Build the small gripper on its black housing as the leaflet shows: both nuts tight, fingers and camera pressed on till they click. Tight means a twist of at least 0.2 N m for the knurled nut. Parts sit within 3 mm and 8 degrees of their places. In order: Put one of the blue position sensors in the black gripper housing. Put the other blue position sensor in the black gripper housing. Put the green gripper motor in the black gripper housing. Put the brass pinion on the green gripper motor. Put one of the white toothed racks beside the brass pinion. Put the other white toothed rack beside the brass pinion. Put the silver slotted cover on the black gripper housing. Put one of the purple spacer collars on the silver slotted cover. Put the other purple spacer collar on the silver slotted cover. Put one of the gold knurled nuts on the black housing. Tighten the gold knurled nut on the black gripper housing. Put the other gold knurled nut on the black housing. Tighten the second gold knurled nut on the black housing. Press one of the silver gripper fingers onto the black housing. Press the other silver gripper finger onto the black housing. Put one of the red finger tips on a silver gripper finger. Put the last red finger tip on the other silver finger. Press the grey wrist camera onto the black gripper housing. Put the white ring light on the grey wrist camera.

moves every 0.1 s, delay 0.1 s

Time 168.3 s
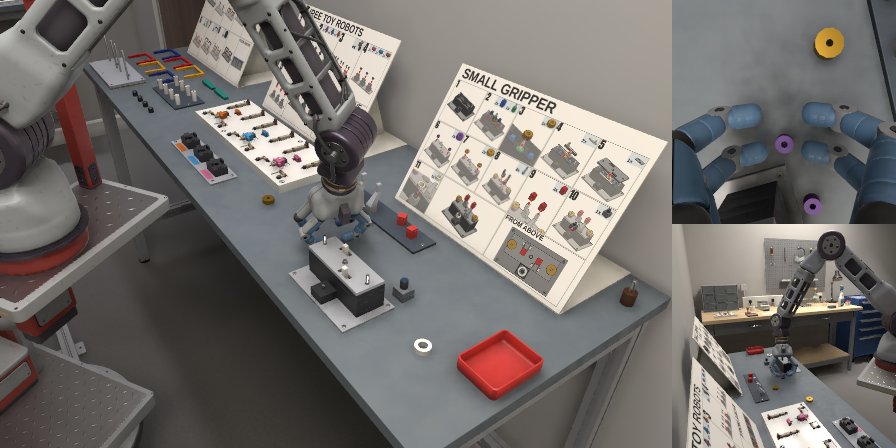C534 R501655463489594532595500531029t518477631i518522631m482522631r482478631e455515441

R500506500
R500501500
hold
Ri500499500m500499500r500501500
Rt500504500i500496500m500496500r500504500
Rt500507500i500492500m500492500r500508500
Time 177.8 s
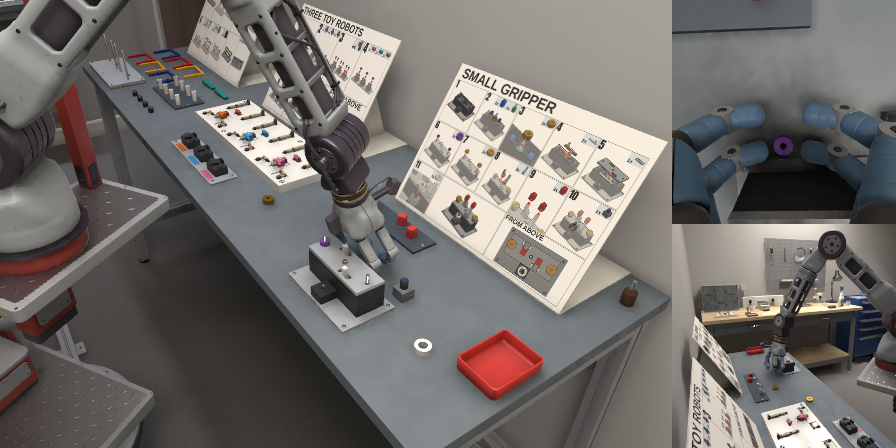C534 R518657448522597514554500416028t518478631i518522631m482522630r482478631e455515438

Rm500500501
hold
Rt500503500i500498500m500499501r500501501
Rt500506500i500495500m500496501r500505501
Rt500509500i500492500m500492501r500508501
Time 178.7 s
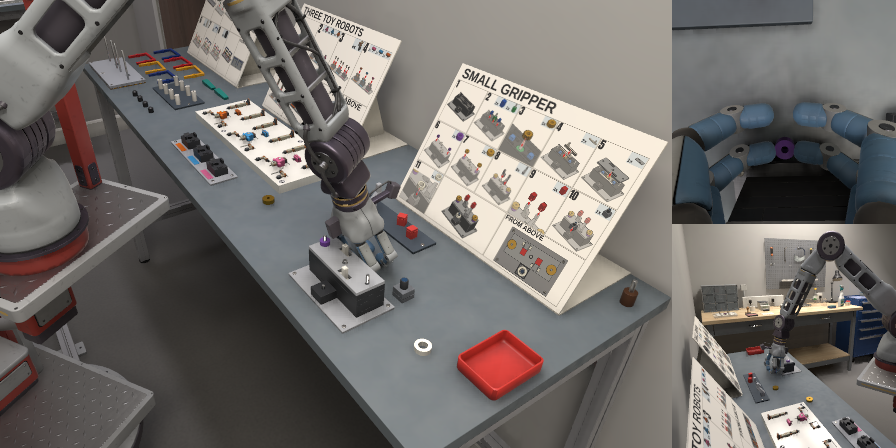C534 R518658448522597514554500416013t518485631i518514631m482515630r482485630e455516438

Rt500499500i500499500m500500501r500501500
Rt500500498i500497498m500497498r500504498
Rt500502498i500495497m500494497r500507497
Rt500504498i500493496m500492496r500508496
hold
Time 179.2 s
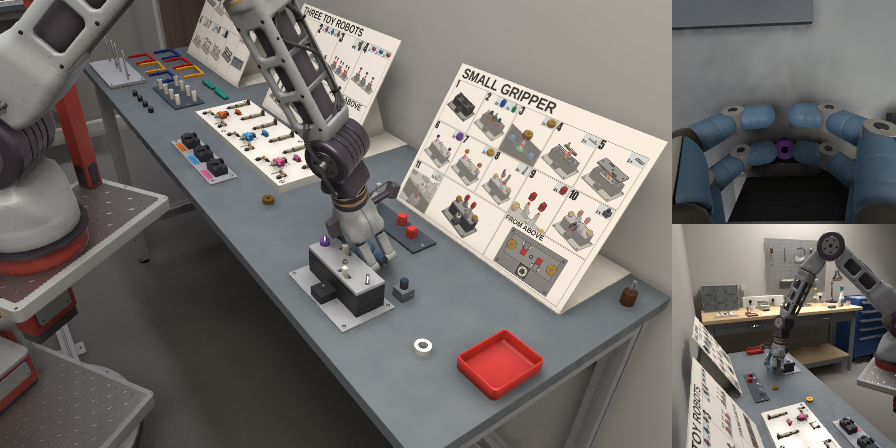C534 R518658448522597514554500416008t518486629i518510629m482515630r482486630e455516438

hold
Ri500499500
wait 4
R500499500
R500498500
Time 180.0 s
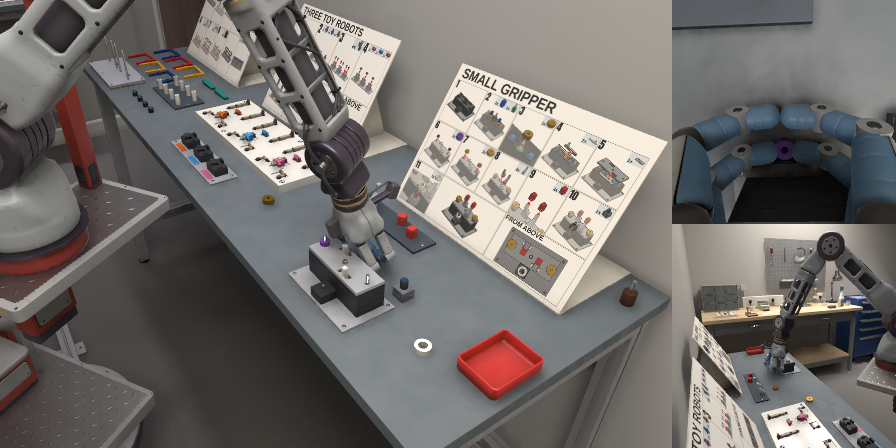C534 R518658448522597514554500416000t518490628i518505627m482514630r482486630e455516438

R501496500
R500492500
R500487500
R500484500
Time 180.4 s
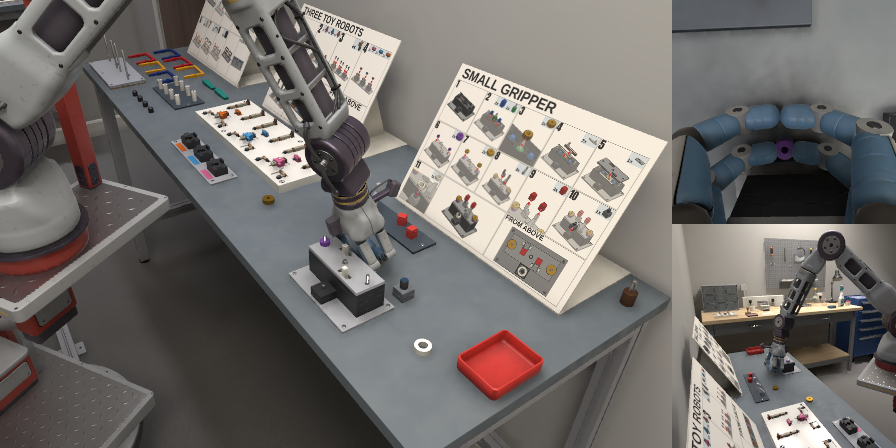C534 R518656448522597514554500416000t518490628i518505627m482514630r482486630e454515438

R500485500
R500490500
hold
R500500500
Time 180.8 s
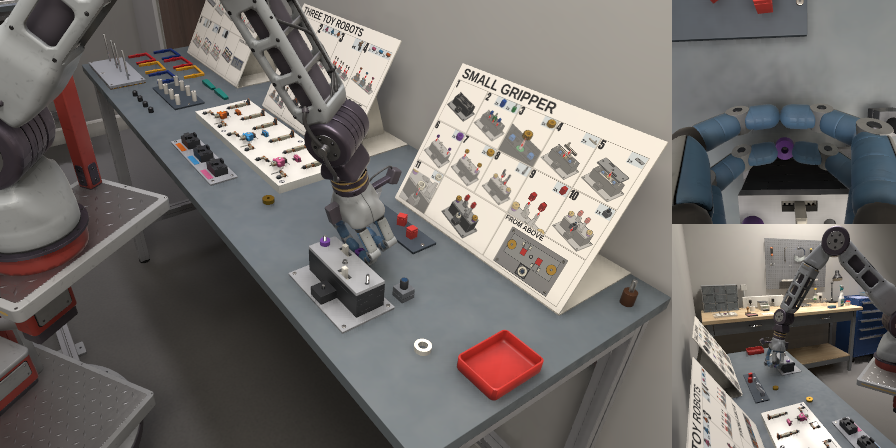C534 R518650448522596514554500416000t518490628i518505627m482514630r482486630e451511438

hold
R500498500
R500491499
R500481497499497500500
R500470488499489500500
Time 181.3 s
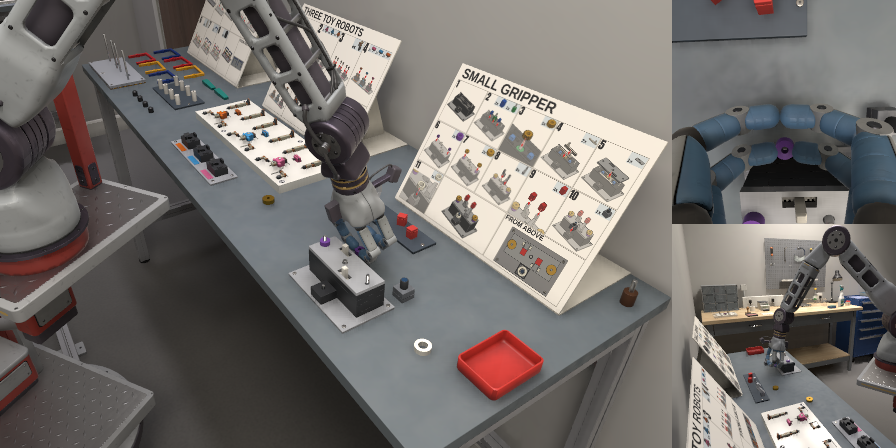C534 R518649448522597514554501416000t518490628i518505627m482514630r482486630e450510438

R500465478500480500500
R500470464501468500500
R499479455501460499500
R499487452500459499500
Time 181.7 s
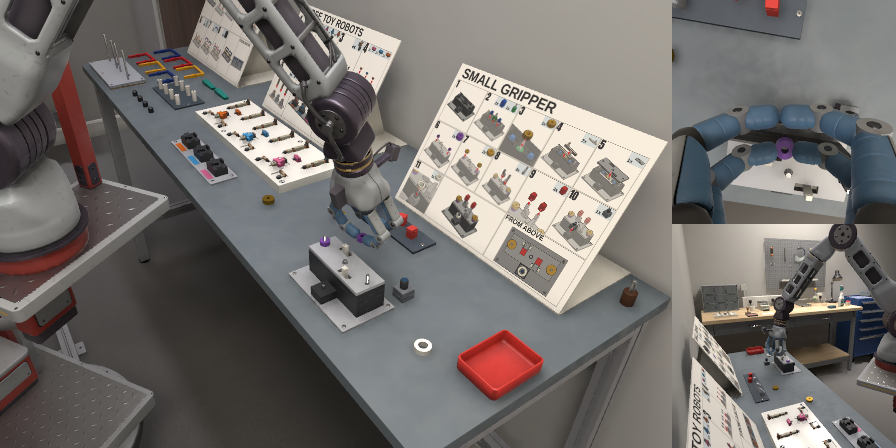C534 R518637440518597519574500433000t518489628i518505627m482514630r482486630e443505433

R499492458500464499500
R500503472500475500500
R500512486500487500500
R500511496
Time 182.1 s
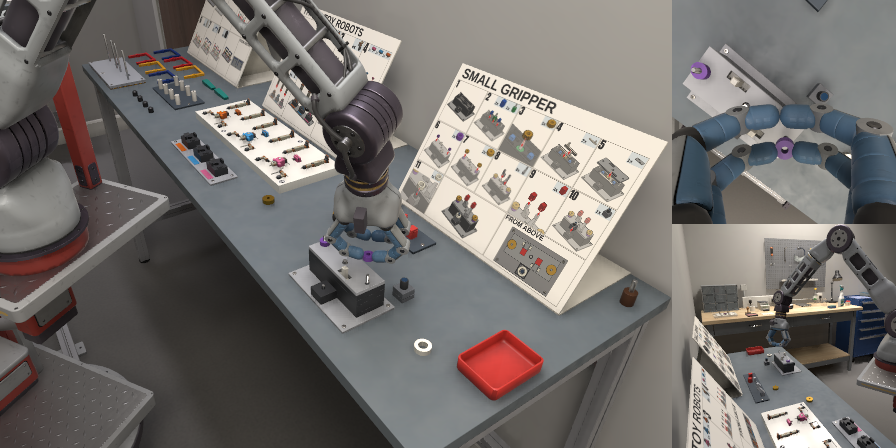C534 R517633423508596526597499476000t518489628i518505627m482514630r482486630e445508423

R500504499500499500500
hold
hold
R500501500
R499505501
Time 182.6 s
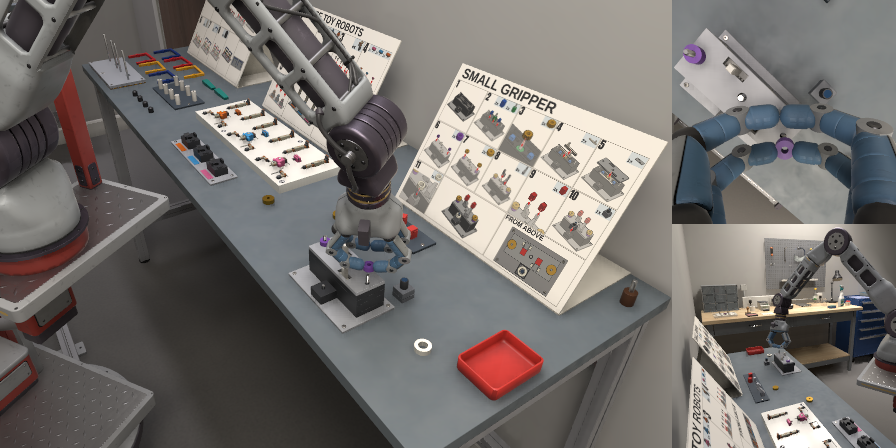C534 R517636422506596527598499480000t518489628i518505627m482514630r482486630e447510422

R498508501
R499508501
R500507501
hold
